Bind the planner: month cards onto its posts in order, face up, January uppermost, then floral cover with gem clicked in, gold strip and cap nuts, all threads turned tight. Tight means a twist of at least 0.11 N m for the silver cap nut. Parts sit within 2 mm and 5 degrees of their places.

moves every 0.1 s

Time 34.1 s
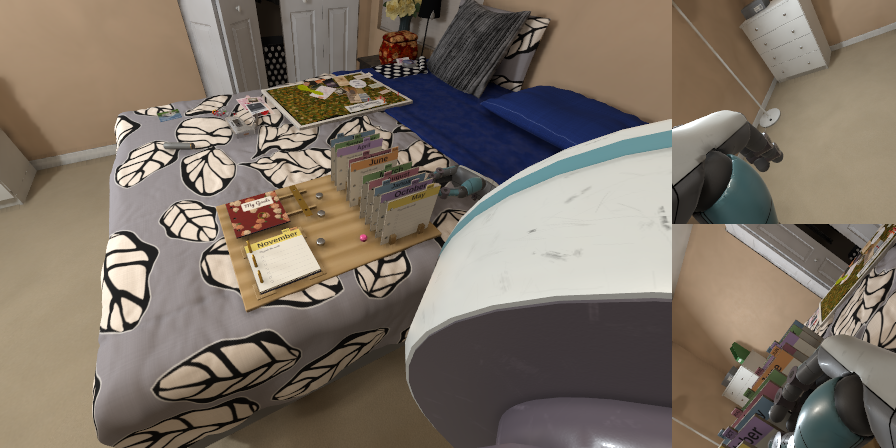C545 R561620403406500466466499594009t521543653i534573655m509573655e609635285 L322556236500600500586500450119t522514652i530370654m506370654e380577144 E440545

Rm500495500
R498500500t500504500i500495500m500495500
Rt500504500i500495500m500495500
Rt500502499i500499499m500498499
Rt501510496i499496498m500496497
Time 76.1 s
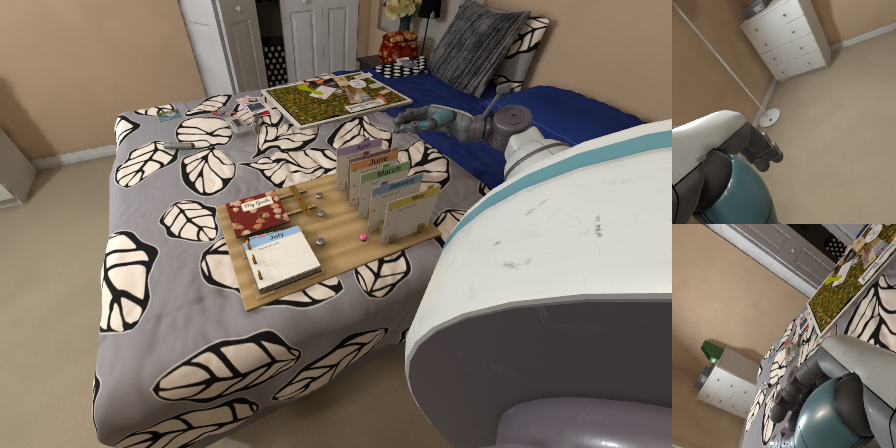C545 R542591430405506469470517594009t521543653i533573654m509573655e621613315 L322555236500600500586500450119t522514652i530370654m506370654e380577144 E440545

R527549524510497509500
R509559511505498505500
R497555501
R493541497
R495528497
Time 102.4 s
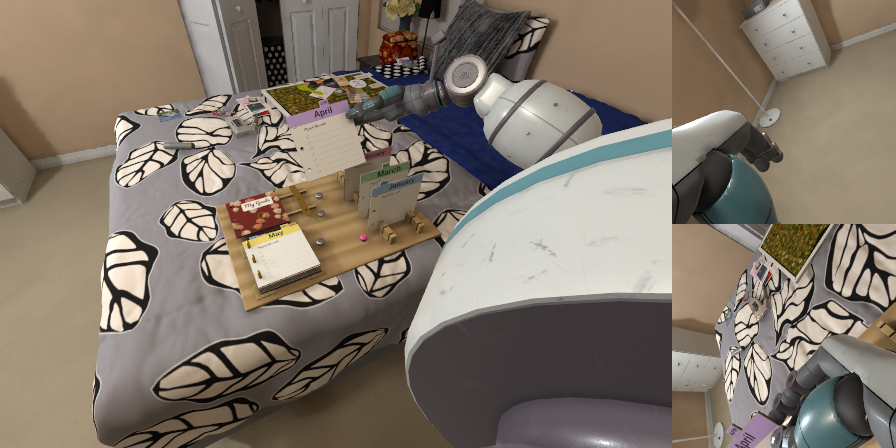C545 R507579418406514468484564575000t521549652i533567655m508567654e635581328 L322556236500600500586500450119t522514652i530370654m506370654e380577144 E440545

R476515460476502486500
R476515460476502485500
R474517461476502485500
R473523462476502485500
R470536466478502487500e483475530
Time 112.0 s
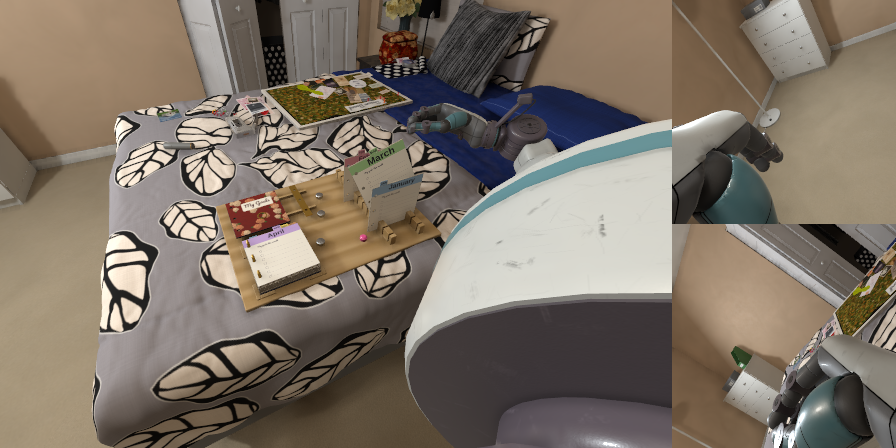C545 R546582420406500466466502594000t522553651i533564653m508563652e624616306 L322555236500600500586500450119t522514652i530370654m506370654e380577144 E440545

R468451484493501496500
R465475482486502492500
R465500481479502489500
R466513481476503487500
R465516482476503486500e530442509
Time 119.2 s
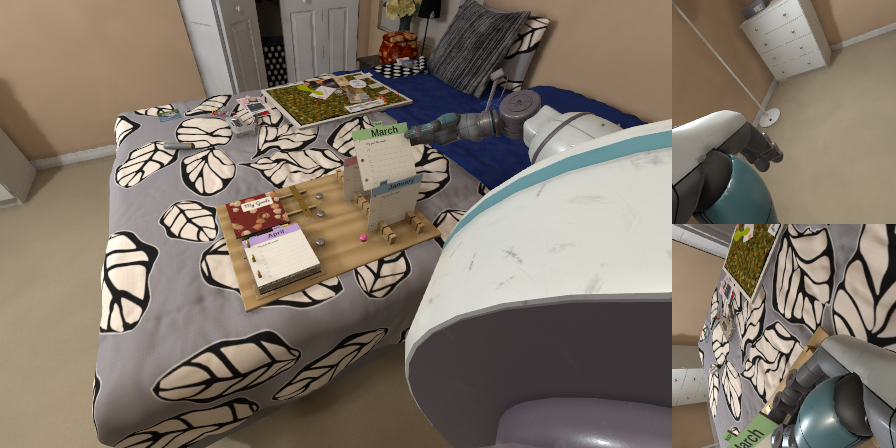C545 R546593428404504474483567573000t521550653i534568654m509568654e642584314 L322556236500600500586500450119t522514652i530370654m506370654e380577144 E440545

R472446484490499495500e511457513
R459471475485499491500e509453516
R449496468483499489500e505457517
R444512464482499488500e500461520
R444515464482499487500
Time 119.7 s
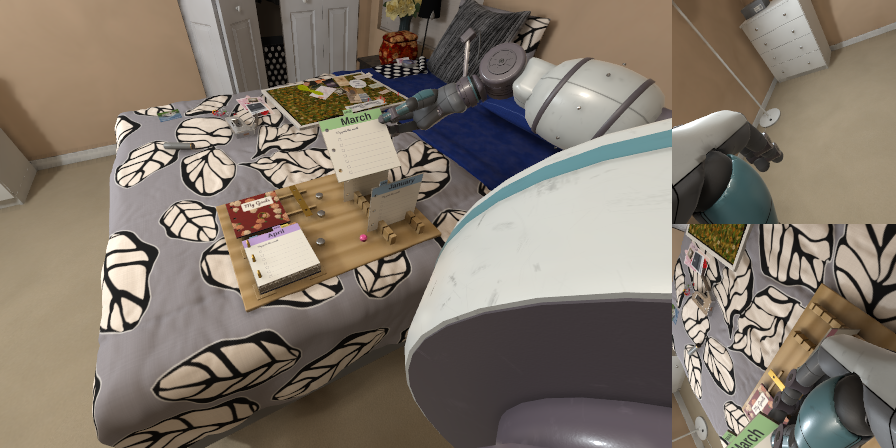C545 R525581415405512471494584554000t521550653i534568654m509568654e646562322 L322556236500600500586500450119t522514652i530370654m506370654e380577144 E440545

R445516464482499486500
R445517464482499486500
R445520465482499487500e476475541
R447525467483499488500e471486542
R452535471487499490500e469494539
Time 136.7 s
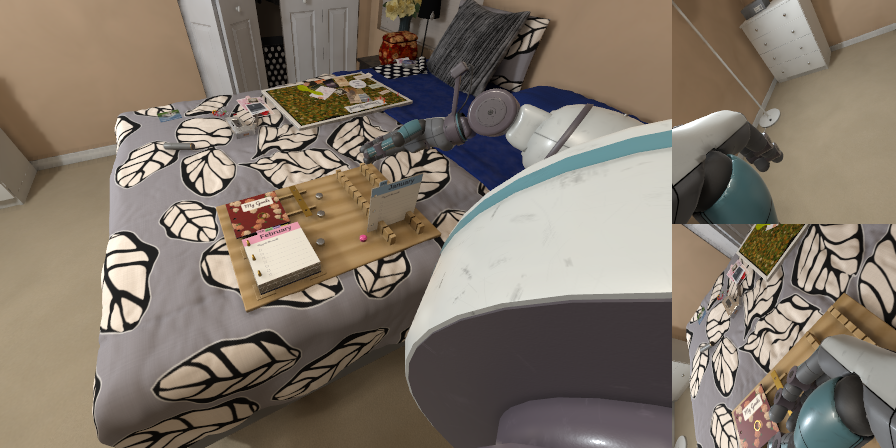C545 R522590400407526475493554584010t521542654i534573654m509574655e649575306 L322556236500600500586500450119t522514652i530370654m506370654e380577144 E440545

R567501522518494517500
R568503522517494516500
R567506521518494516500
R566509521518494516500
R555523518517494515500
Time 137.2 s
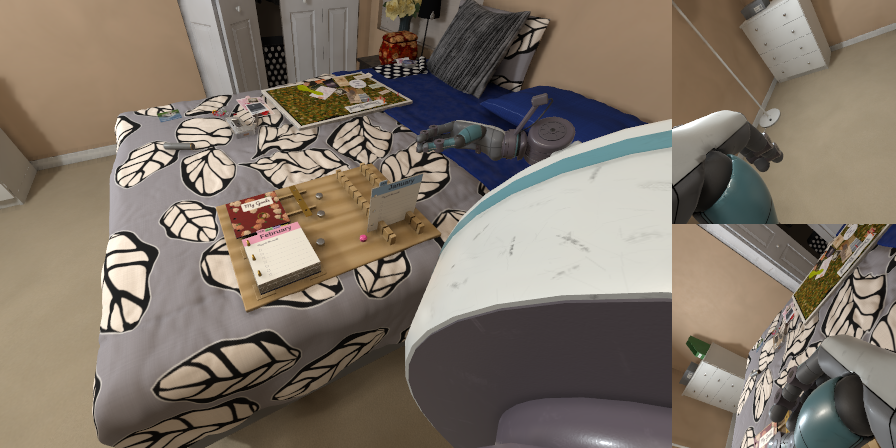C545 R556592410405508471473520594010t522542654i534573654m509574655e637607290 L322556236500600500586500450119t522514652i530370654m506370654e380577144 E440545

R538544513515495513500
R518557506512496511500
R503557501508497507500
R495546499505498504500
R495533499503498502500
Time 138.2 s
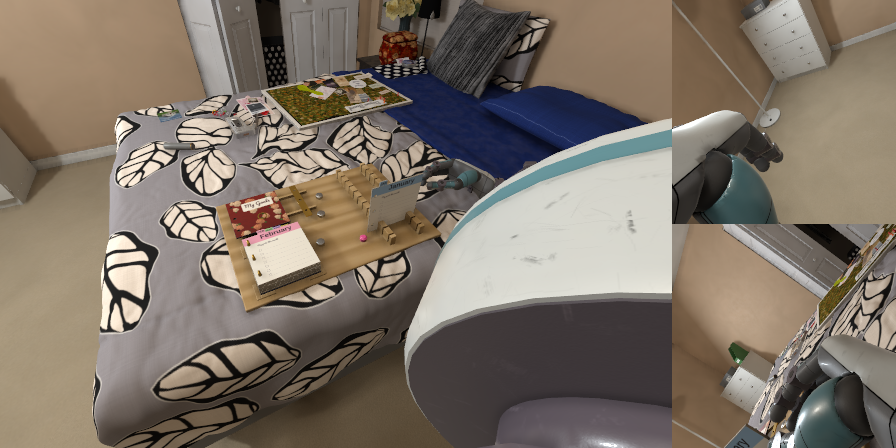C545 R562621411406500466466500594010t522542654i534573654m509574655e616628293 L322556236500600500586500450119t522514652i530370654m506370654e380577144 E440545

R496500498
R488500495
R483500493
R484500493e500503493
R489500494t500505500i500498501m500496500
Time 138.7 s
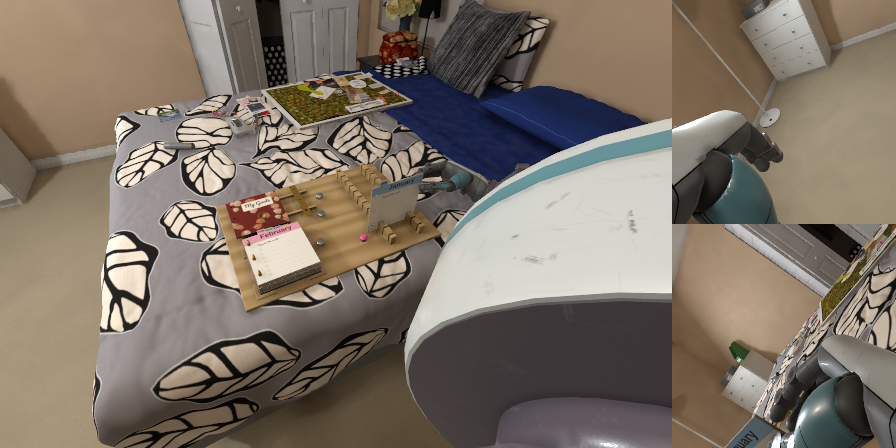C545 R556620409406500466466500594010t522543654i534573654m509574655e615629290 L322556236500600500586500450119t522514652i530370654m506370654e380577144 E440545

R494500497t500506500i500496501m500494500
R497500499t500506500i500495500
Rt500506499i500493499m500494499
Ri499497499m500498499
Rt501511496i499495498m500495497
Rt502518493i498493497m499493496
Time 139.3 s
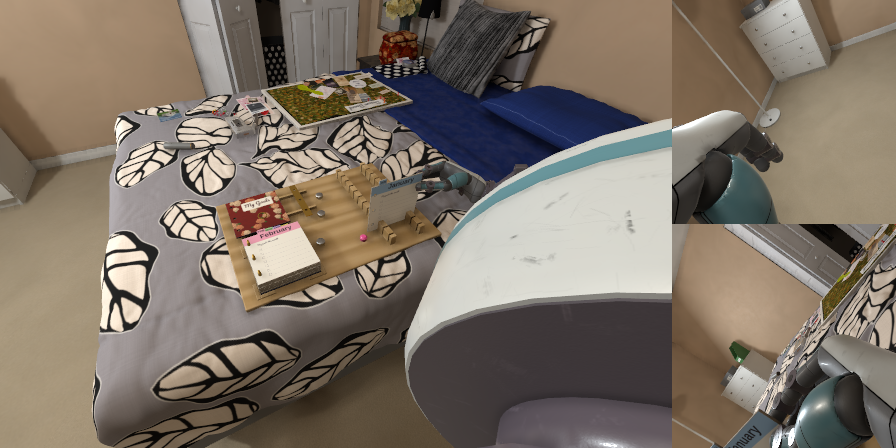C545 R554620408406500466466500594000t522549653i534568655m509568654e615629289 L322556236500600500586500450119t522514652i530370654m506370654e380577144 E440545

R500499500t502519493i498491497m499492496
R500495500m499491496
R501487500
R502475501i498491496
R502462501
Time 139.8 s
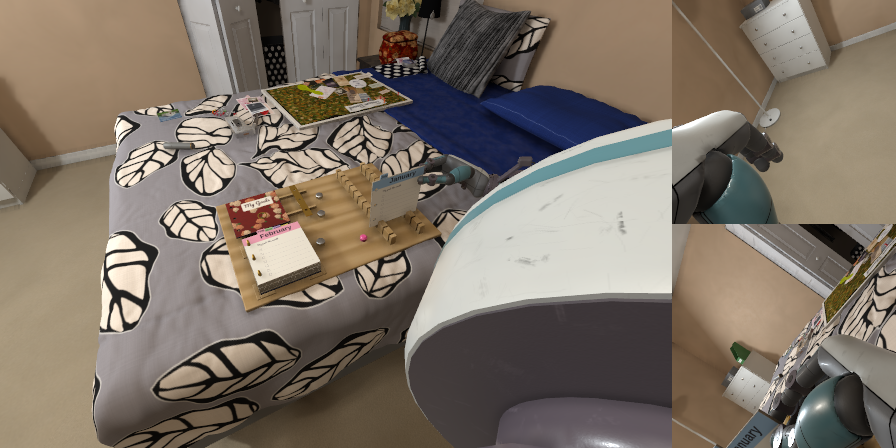C545 R555615408406500466466500594000t522549653i533568655m509567654e617628289 L322556236500600500586500450119t522514652i530370654m506370654e380577144 E440545

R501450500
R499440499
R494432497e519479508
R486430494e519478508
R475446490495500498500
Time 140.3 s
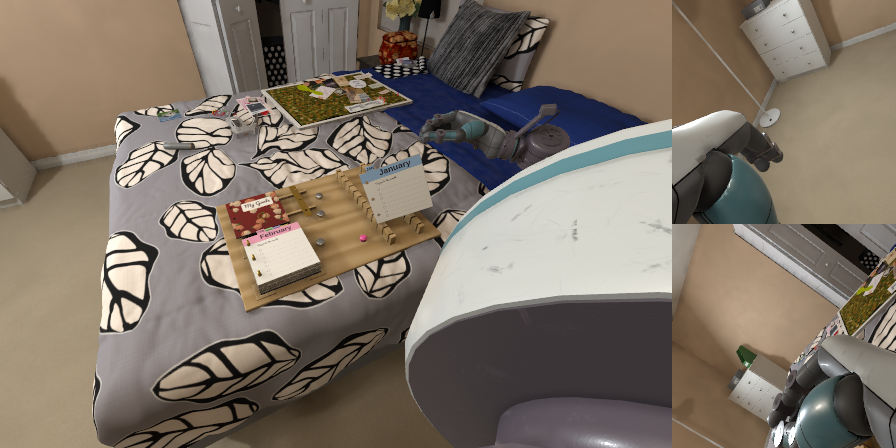C545 R552585407406500466466500594000t522554652i533566653m509564653e626619293 L322556236500600500586500450119t522514652i530370654m506370654e380577144 E440545

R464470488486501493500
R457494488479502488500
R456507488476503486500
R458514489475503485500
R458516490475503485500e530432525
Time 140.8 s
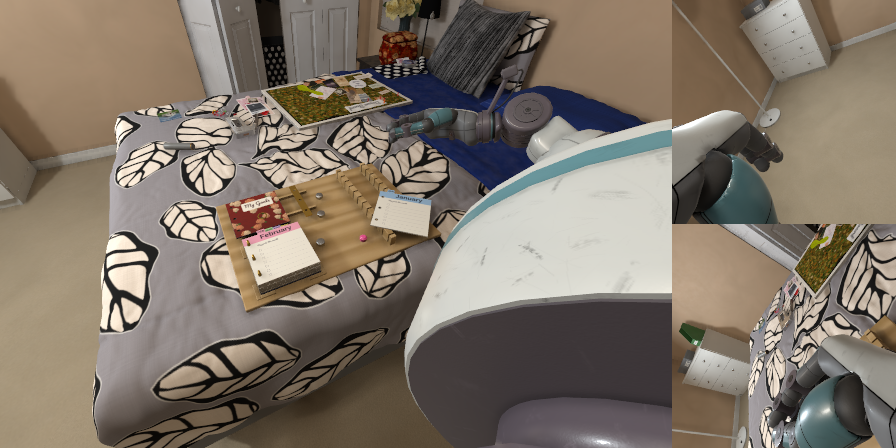C545 R530581401406508467473542587000t522554652i533566653m509564653e642596297 L322556236500600500586500450119t522514652i530370654m506370654e380577144 E440545

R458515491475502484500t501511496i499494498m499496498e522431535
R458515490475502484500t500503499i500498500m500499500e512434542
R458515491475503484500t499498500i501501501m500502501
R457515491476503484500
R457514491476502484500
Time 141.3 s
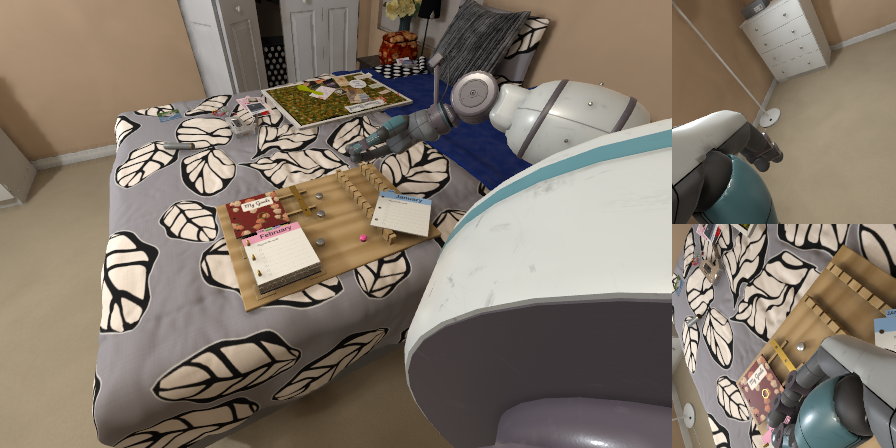C545 R508589396408518464493580560000t521552652i534567654m509566654e647564318 L322556236500600500586500450119t522514652i530370654m506370654e380577144 E440545

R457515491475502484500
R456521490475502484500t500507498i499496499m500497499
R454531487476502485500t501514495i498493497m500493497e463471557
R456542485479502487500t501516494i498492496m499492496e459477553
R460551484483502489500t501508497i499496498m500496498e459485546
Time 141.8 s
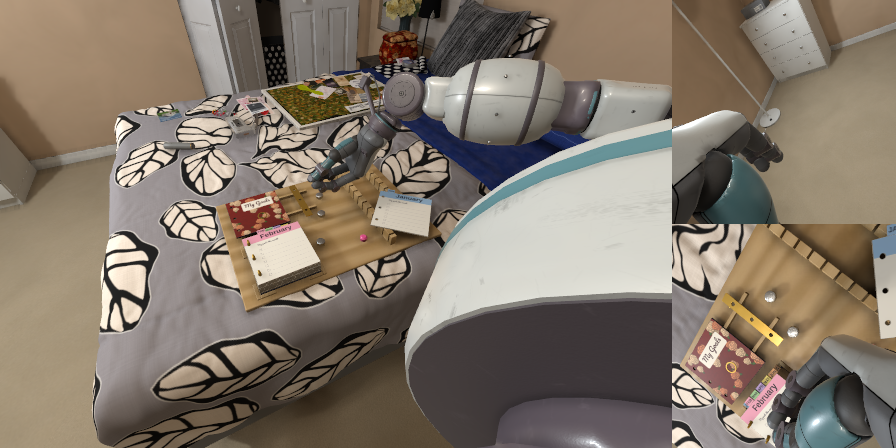C545 R486604389413525458516596522000t521554651i533565653m509564653e630548347 L322556236500600500586500450119t522514652i530370654m506370654e380577144 E440545

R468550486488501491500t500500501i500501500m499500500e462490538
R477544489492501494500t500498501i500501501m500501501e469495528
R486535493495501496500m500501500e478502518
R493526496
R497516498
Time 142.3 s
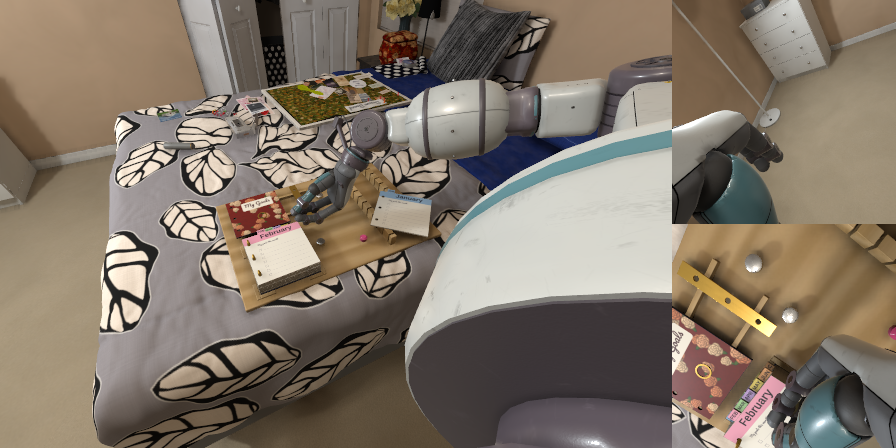C545 R476624385414526456524596511000t521552652i534567655m509566654e616546360 L322556236500600500586500450119t522514652i530370654m506370654e380577144 E440545

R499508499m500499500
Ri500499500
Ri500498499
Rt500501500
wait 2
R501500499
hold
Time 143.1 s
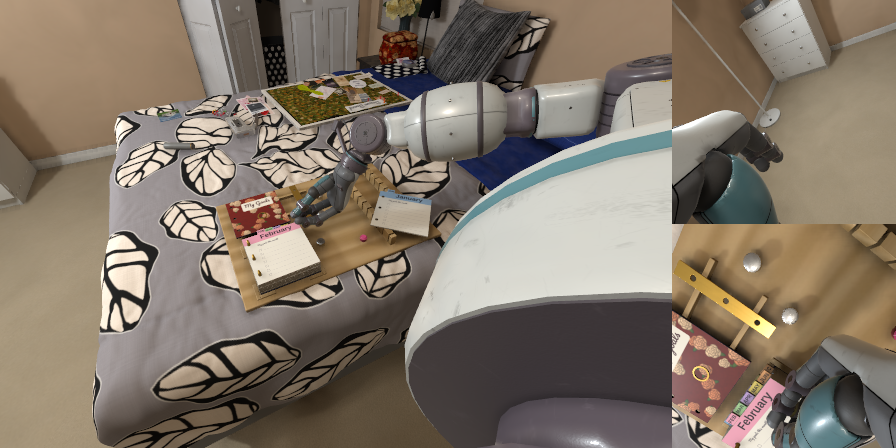C545 R476625385414527456524596511000t521553653i534566654m509566654e616546360 L322556236500600500586500450119t522514652i530370654m506370654e380577144 E440545

hold
hold
R503497502504497498500
R508494505510494497500
R514490507518490495500
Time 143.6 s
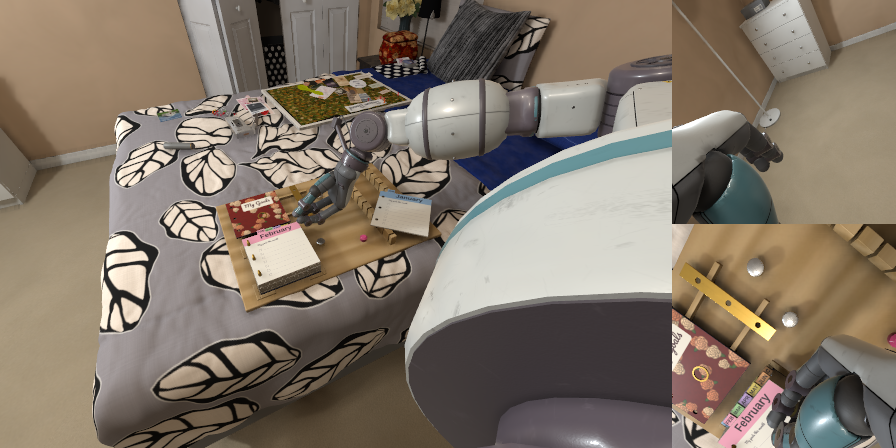C545 R477624385416530455526595515000t521553653i534566654m509566654e617546359 L322556236500600500586500450119t522514652i530370654m506370654e380577144 E440545

R519487509524486492500
R523484510530483490500
R525483511533481490500
R527483511534480490500e519498483
R528484511533478490500e519497482
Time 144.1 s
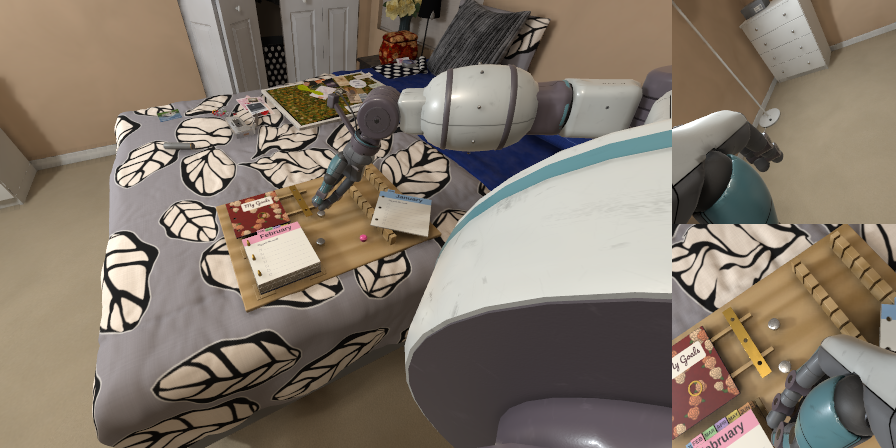C545 R491618391438566458526568569000t521553653i534566654m509566654e625547353 L322556236500600500586500450119t522514652i530370654m506370654e380577144 E440545

R530488512531476491500e522506477
R531492512528474493500e524513472
R532497511523472495500
R532500512519471496500
R533504512515470496500
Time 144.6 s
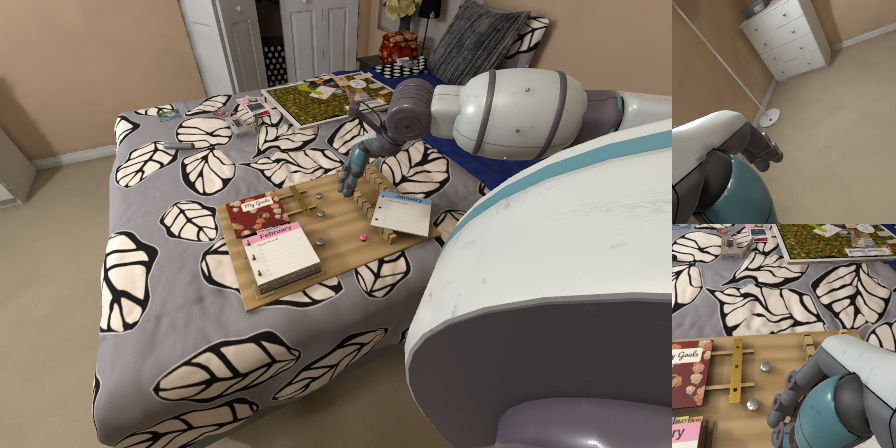C545 R508615397463589472491526596000t521553653i534566654m509566654e636550339 L322556236500600500586500450119t522514652i530370654m506370654e380577144 E440545

R533505512513469496500e518497476
R533506513512468497500e516492479
R534506512512468497500
R534506512512468497500
R534506512512468496500
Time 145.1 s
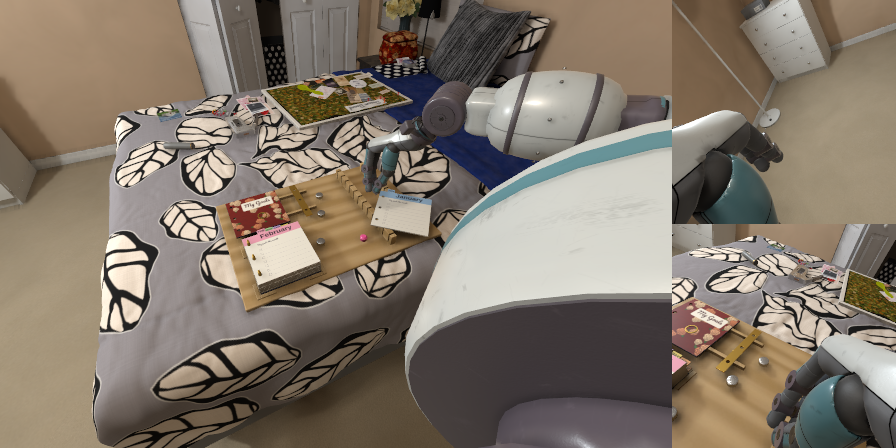C545 R526618404483596479441508581000t521552653i534566654m509566654e644548329 L322555236500600500586500450119t522514652i530370654m506370654e380577144 E440545

R534507512512468496500
R534507511512469496500
R532506510512470497500
R529506509510472497500
R523505508508479497500e500506498
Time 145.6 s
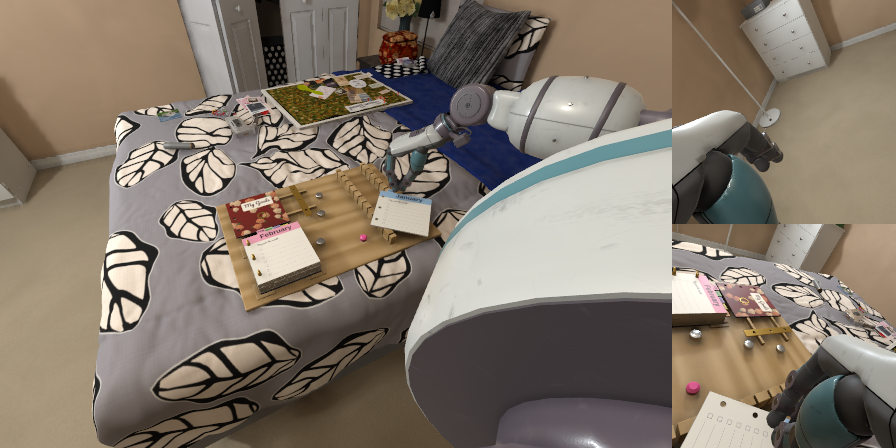C545 R541621409496600494411499545000t521552653i534566654m509566654e646553323 L322555236500600500586500450119t522514652i530370654m506370654e380577144 E440545

R515503506505486498500
R507501502502493499500
R503501500501497499500
R500500500
hold
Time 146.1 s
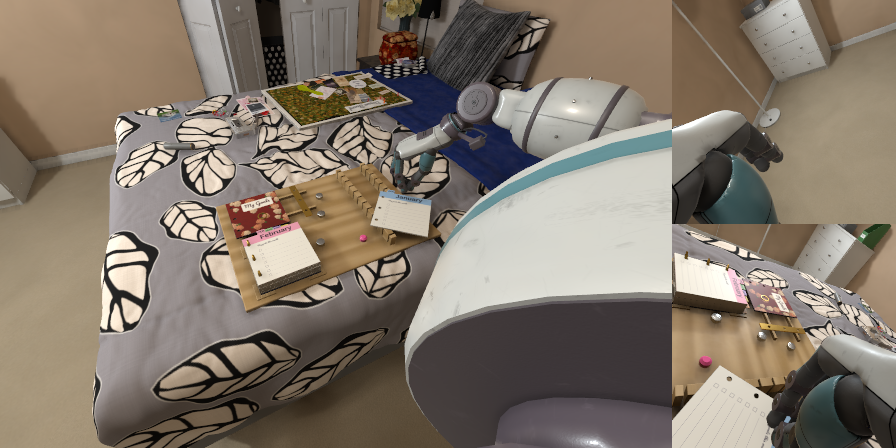C545 R547623411499600500404499528000t521552653i534566654m509566654e646554323 L322556236500600500586500450119t522514652i530370654m506370654e380578144 E440545

hold
hold
Rt500498501i500504501
Rt496478504i503528503m501514502
Rt497446501i502562497m502553502
Rt500417484i500581481m499582488
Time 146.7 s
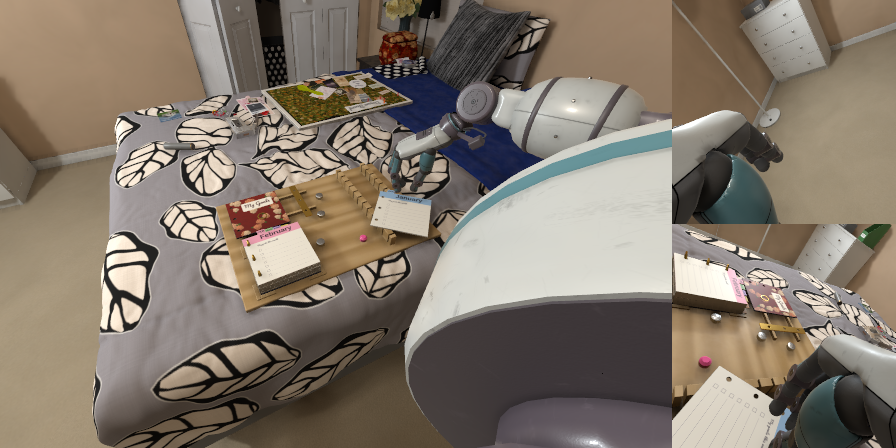C545 R547623412499600500404499528015t519541655i536582657m509573656e646554323 L322556236500600500586500450119t522514652i530370654m506370654e380577144 E440545

Rt502427477i497565475m496578476
Rt500456479i495535479m495543477
Rt499481485i495511490
Rt501493492i496504495m499505494
Ri498502498
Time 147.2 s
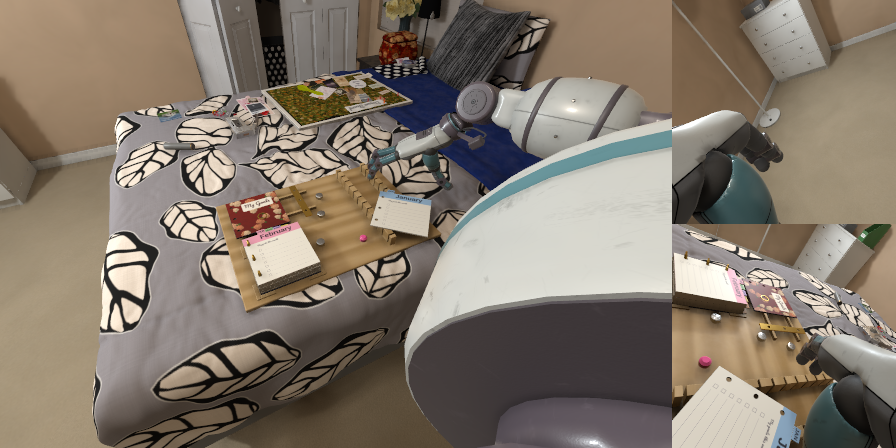C545 R547623412499600500404499528119t520457632i530658632m506658633e646554323 L322556236500600500586500450119t522514652i530370654m506370654e380577144 E440545

Rt502498498
R500502500t501502501i500499502m500498502
R501511499t500505504i500495505m500495505
R501520499
R501529499t500505505i500495505m500495505
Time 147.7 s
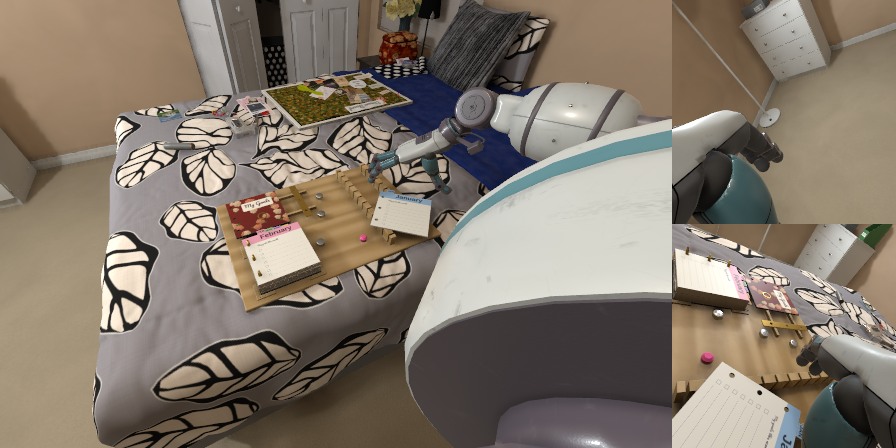C545 R547627411499600500404499528119t521460633i530656635m506656636e646555323 L322556236500600500586500450119t522514652i530370654m506370654e380578144 E440545

R501532499501501501500t500504505i500495504m500495504e499506500
R501529499t500503505i500495504m500495504
R501522499t500503503i500499500m501500500
R500515500t500502500i500498501m500499500
R500512500t500499499i500499501m500499501
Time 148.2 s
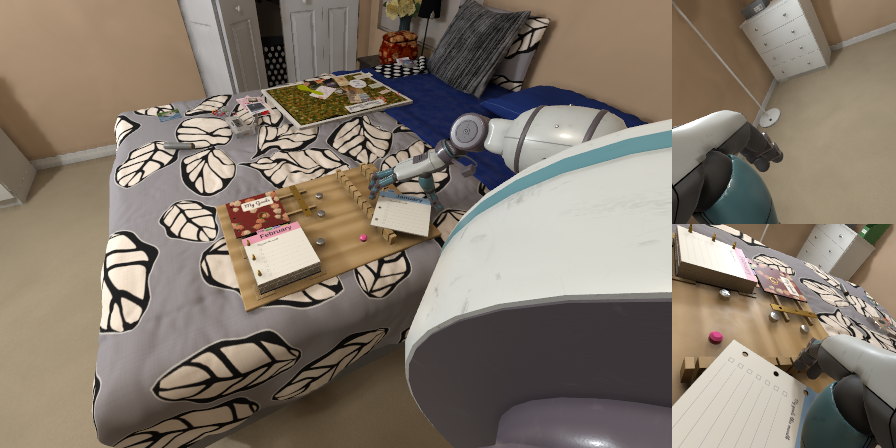C545 R547640411498600501404498529119t521465639i530651638m506652639e645558324 L322556236500600500586500450119t522514652i530370654m506370654e380577144 E440545

R500507500t500503502i500496505m500495505
R500503500t500507504i500493506m500492507
R500501500t500510506i500490508m500490508
Rt500509506i500489508m500489508
Rt500504504i500491506m500493505
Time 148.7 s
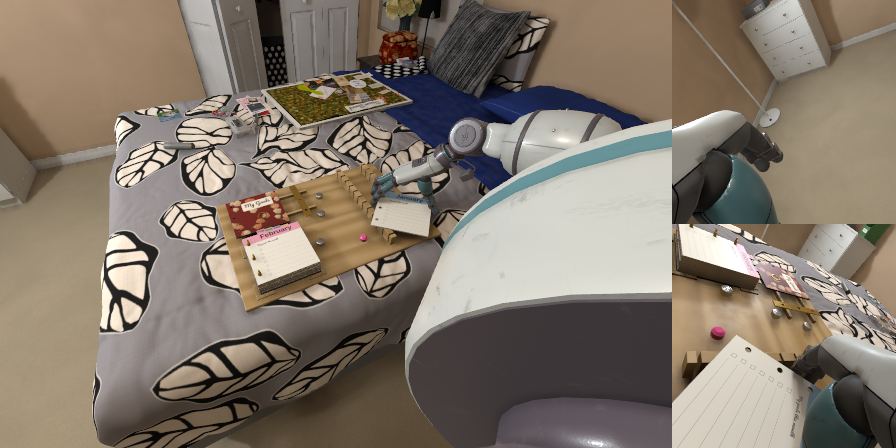C545 R547641411498600501404498529119t521472643i529643646m506642648e645559324 L322556236500600500586500450119t522514652i530370654m506370654e380577144 E440545

Rt500496498i500498500m500501498
Rt500499499i500496500m500501497
Rt500504501i500496500m500501497
Rm500498500
Rt500510503i500493503m500494503
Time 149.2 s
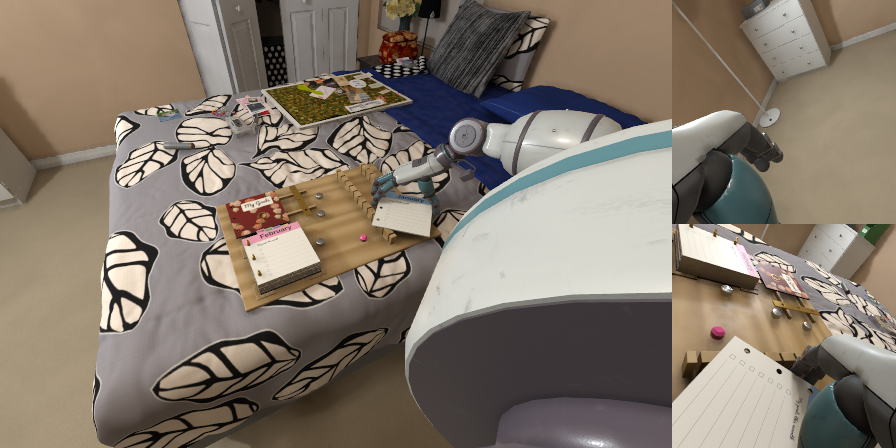C545 R547642411498600501404498529119t522472644i530640647m506641647e645559324 L322556236500600500586500450119t522514652i530370654m506370654e380577144 E440545

Ri500491504
R500499500m500494503
Rt499506502
R500498500i500490504m500494502
R500493500t498505502
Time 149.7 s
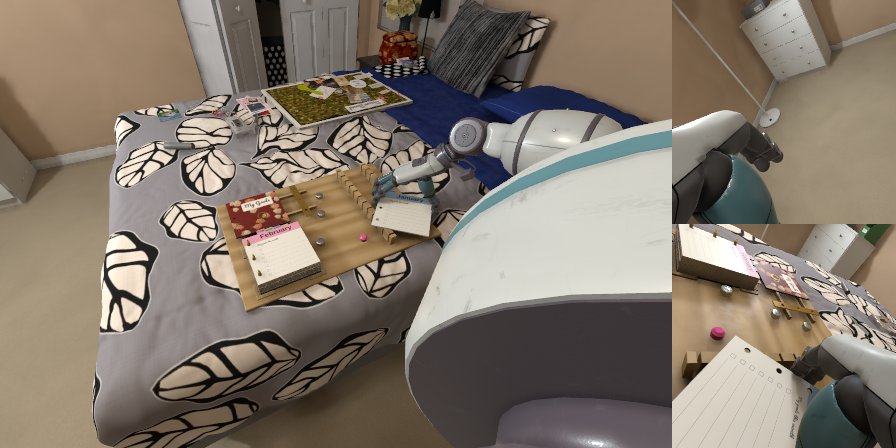C545 R547641411498600501404498529119t522475645i530641647m506640649e645559324 L322556236500600500586500450119t522514652i530370654m506370654e380577144 E440545

R500488500
R500485500
R500486500
R500491500
hold
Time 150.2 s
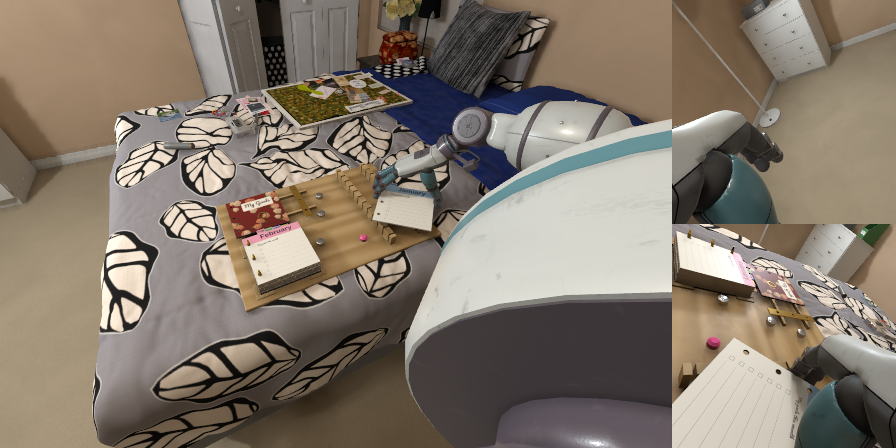C545 R548635411498600501404498529119t521474645i530640647m506639650e646558323 L322556236500600500586500450119t522514652i530370654m506370654e380577144 E440545

hold
R499499500
R496490499499498500500e499494504
R491480497499495500500
R478473491500492500500
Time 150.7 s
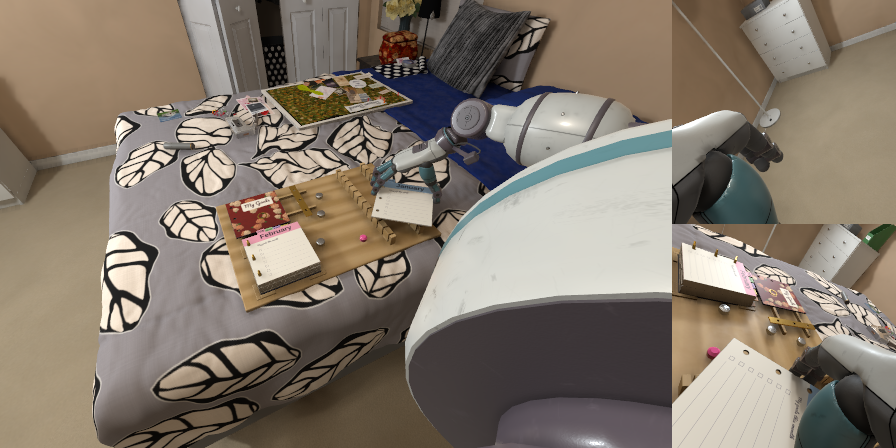C545 R545630410498600500403498524119t521474645i530640647m506639650e645556324 L322556236500600500586500450119t522514652i530370654m506370654e380577144 E440545

R464473485499489500500
R448482479499487500500e484493528
R437493475499485500500e478492536
R432500472499485500500e472493541
R432500473499485501500e468491543
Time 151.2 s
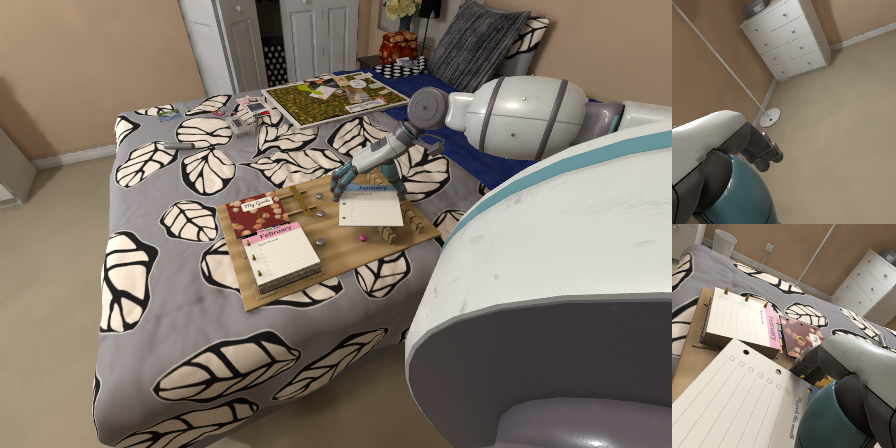C545 R516624398499600499400499500119t521474645i530640647m506639650e637553338 L322556236500600500586500450119t522514652i530370654m506370654e380577144 E440545

R433501473498485501500e463490545
R432500472498485501500e458489546
R432500472499485501500e453487546
R432499472499486501500e448485545
R434499473499486501500e444482543
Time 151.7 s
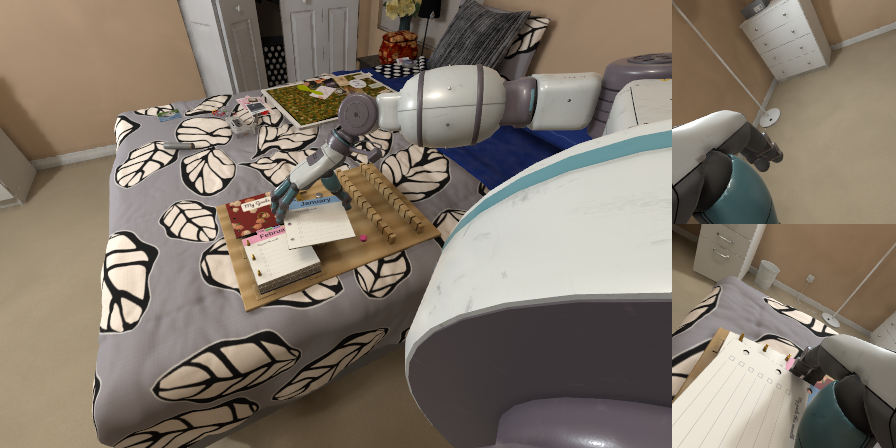C545 R481624384499600496403498474119t521474645i530640647m506639650e614546362 L322556236500600500586500450119t522514652i530370654m506370654e380577144 E440545

R438501474499486501500
R450508479499488501500
R463515485499491501500
R478519491499494501500
R488518495500496501500
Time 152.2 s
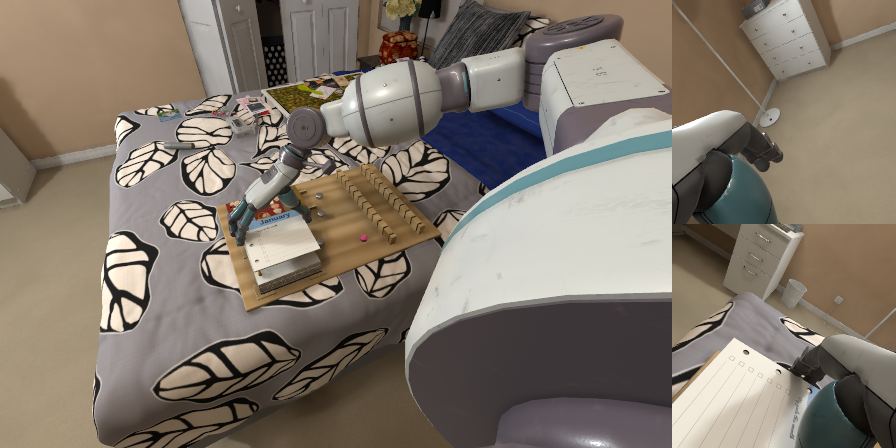C545 R461630375500600495409497458119t521474645i530640647m506639650e590539376 L322556236500600500586500450119t522514652i530370654m506370654e380577144 E440545

R495512498500498501500
hold
hold
hold
R502502500
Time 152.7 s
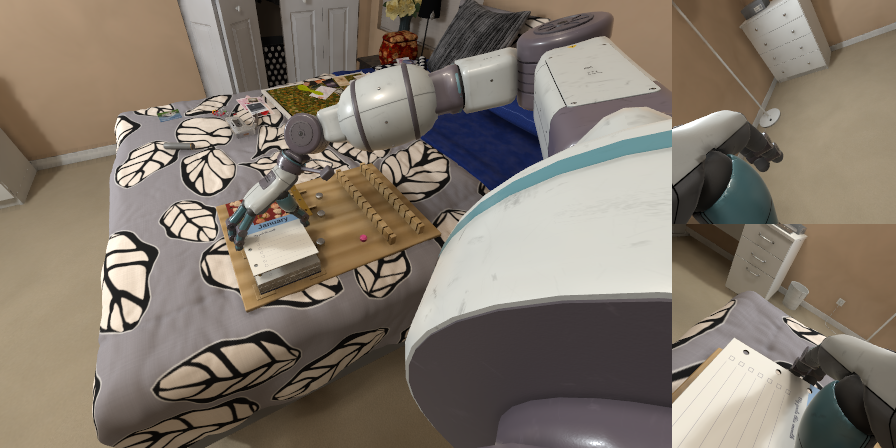C545 R460632375499600495410497457119t521474645i530640647m506639650e587539378 L322556236500600500586500450119t522514652i530370654m506370654e380577144 E440545

R504506500501500500500
R504507500
R502506500
R500506500t500506502i499491504
R500506500
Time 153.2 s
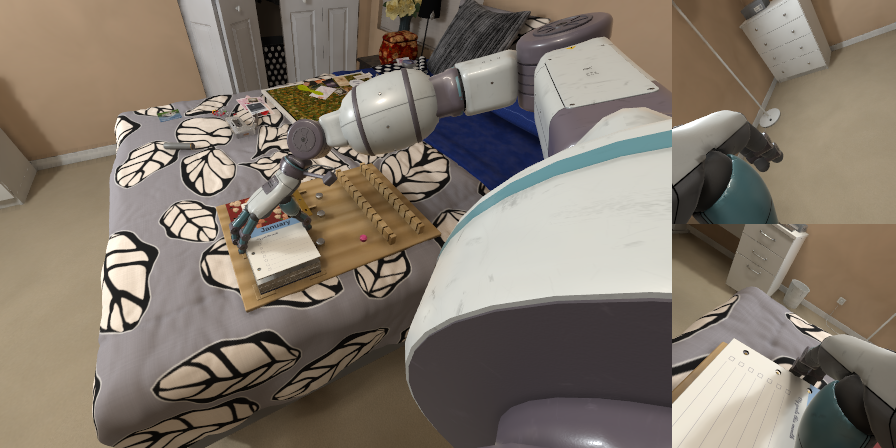C545 R461635375499600496410497457119t522474645i530641648m506639650e587539377 L322556236500600500586500450119t522514652i530370654m506370654e380577144 E440545

R500506500
R500506500
R500505500
R500504500
R500505500
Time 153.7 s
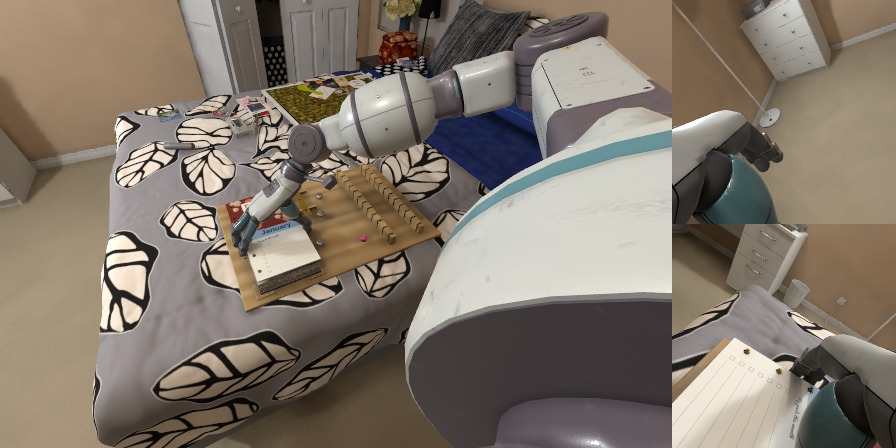C545 R461637375498600496410497457119t522474645i529641648m506639650e586539378 L322556236500600500586500450119t522514652i530370654m506370654e380577144 E440545

R500505500
R500505500
hold
hold
hold
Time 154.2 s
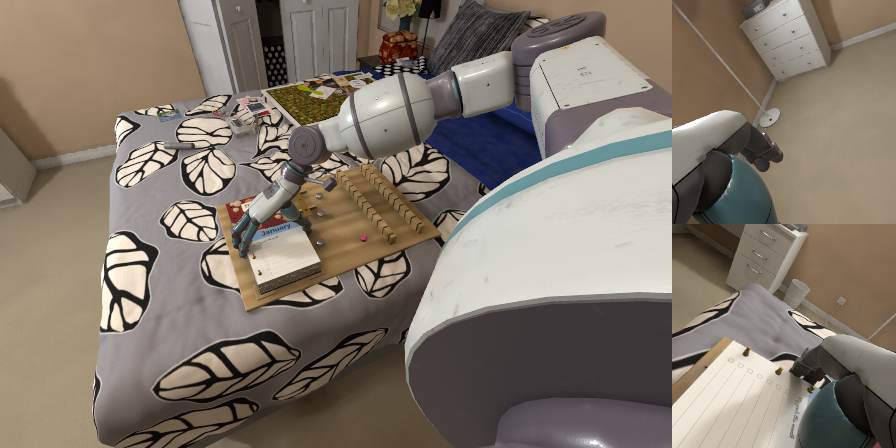C545 R461638375498600496410497457119t522474645i529641648m506640650e586539378 L322556236500600500586500450119t522514652i530370654m506370654e380577144 E440545

R501502500
R501503500t500504502i499493502m501496501
Rt499501501i500498501m500498501
Rt500499500i500501500m499500500
Ri500501500m500500499
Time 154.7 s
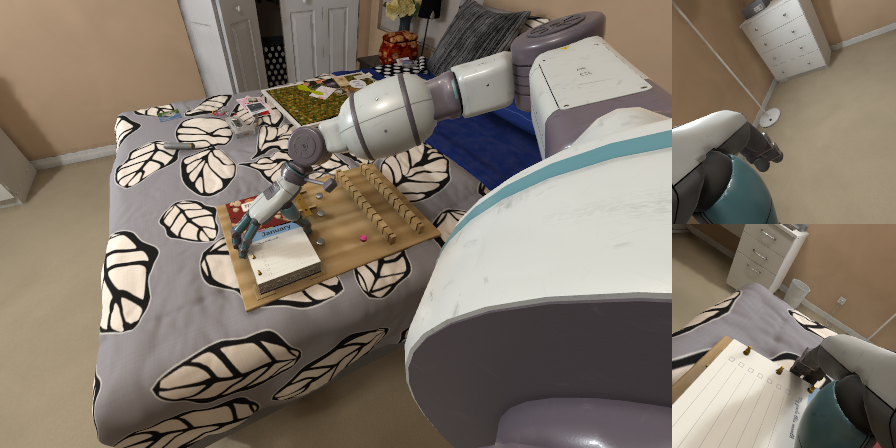C545 R461639375498600496410497457119t522473645i529643647m506641649e586539378 L322556236500600500586500450119t522514652i530370654m506370654e380577144 E440545

Rt498499499i500500499m500500499
Rt500499499i500500499m500500499
Rt501497497i500503497m500502498
Rt498493496i500508494m500508494
Rt499492495i500509492m500511491
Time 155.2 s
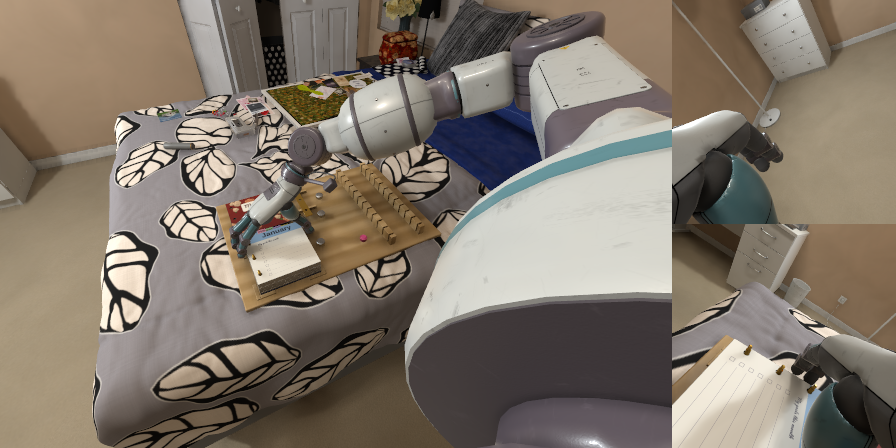C545 R461639375499600496410497457119t521467641i529648642m506647644e585539378 L322556236500600500586500450119t522514652i530370654m506370654e380577144 E440545

Rt500495497i500505495m500507494
Rt501499499m500502498
hold
R499498500i500499501
R500490500
R500480500
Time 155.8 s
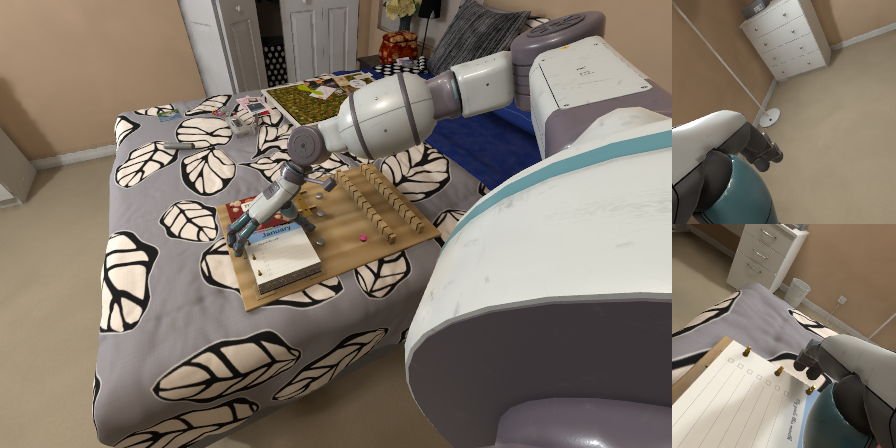C545 R461638375499600496410497457119t521464639i530650640m506651640e586539378 L322556236500600500586500450119t522514652i530370654m506370654e380577144 E440545

R499473502
R496471506
R489478519501500500500
R481488534
R473496547501500500500
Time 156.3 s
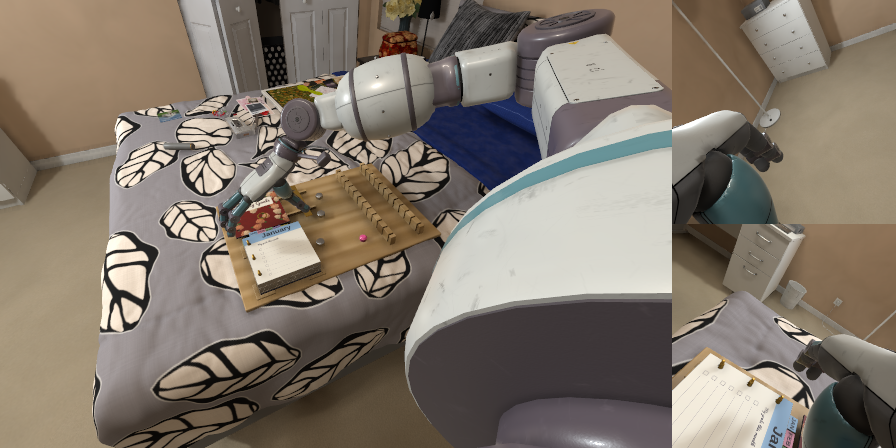C545 R457626382498600497410497457119t521464639i529650640m506651640e584537379 L322556236499600500586500450119t522514652i530370654m506370654e380577144 E440545

R469500554502500500500e458493513
R471501551e460496511
R476501542502500500500
R483500531
R489501520502501500500
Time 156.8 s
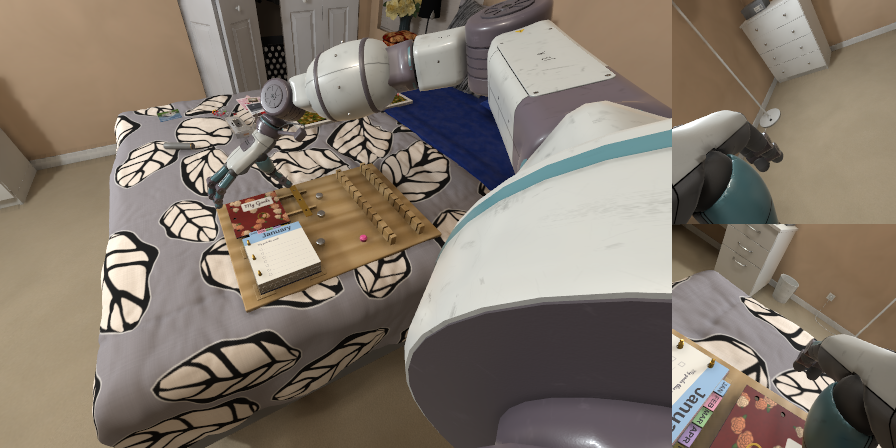C545 R444626405498600498410498457119t521464639i529650640m506651640e566535384 L322556236500600500586500450119t522514652i530370654m506370654e380577144 E440545

R495501510
hold
hold
R500500500
R500502500
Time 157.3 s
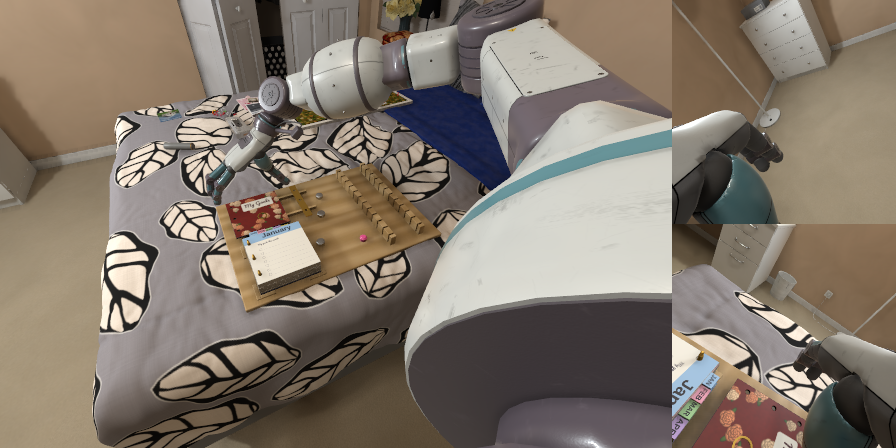C545 R443626408498600500409498458119t521464639i529650640m506651640e564535384 L322556236500600500586500450119t522514652i530370654m506370654e380577144 E440545

R500510500
R500520501
R500530501
R499535501
R499532500
